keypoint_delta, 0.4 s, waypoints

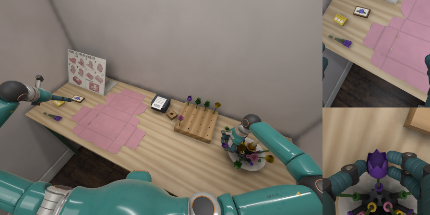R 348 774 369, -17 99 1, 6 0 100, 24, tips 0 -20 145, 12 21 146, -12 22 146. L -539 512 502, -18 77 62, 97 23 -1, 126, tips 0 75 145, 12 -74 147, -12 -74 147. Base. Camera 898, -1 76 64, 100 2 0

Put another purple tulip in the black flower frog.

R500499500500500495500500504t500498500i500502500m500502500 L500500500 B500500500
